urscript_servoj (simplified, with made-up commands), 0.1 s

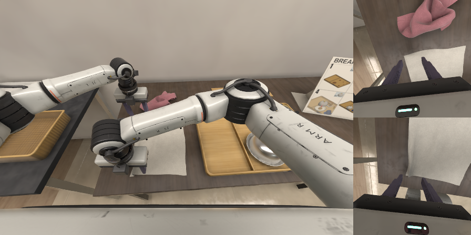R joints 81 -14 -98 94 -101 80 106, 266 163 886, 0 9 -100, 4 -100 -9, 66. L joints 77 33 -84 80 -101 87 49, 533 191 887, 0 0 -100, 4 -100 0, 66. Torso joints 399. Base. Head 0 52. Camera 145 0 1362, 62 0 -78, 0 -100 0
right: servoj([1.4095, -0.2379, -1.7103, 1.6379, -1.7637, 1.3988, 1.8550])
right: rq_move(123)
left: servoj([1.3381, 0.5829, -1.4595, 1.4048, -1.7623, 1.5206, 0.8583])
left: rq_move(123)
set_torso([0.399])
set_base([0.000, 0.000, 0.0000])
set_head([0.0000, 0.9016])

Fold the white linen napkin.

right: servoj([1.4101, -0.2338, -1.7118, 1.6387, -1.7611, 1.4014, 1.8517])
left: servoj([1.3364, 0.5746, -1.4604, 1.4008, -1.7637, 1.5189, 0.8626])
set_head([0.0027, 0.9007])
